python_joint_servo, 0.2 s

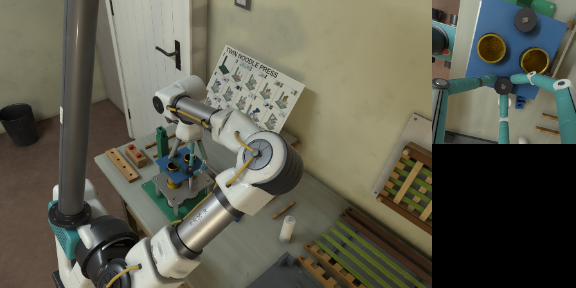R joints 151 18 -98 118 132 -79 106, 454 62 195, 0 0 -100, 97 -24 0, 25, tips 0 -20 198, 16 8 198, -16 9 199. Torso joints 152. Base. Camera 21 -544 929, 51 57 -64, 77 -64 4
arm.servo_j([2.636, 0.318, -1.702, 2.053, 2.297, -1.372, 1.853])
arm.gripper.move(0.025)
arm.move_thumb(0.000, -0.020, 0.198)
arm.move_index(0.016, 0.008, 0.198)
arm.move_middle(-0.016, 0.009, 0.199)
torso.move(0.152)
base.move(0.000, 0.000, 0.000)

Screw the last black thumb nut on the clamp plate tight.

arm.servo_j([2.676, 0.304, -1.740, 2.051, 2.321, -1.343, 2.397])
arm.gripper.move(0.011)
arm.move_thumb(0.000, -0.015, 0.197)
arm.move_index(0.008, 0.007, 0.195)
arm.move_middle(-0.009, 0.004, 0.197)
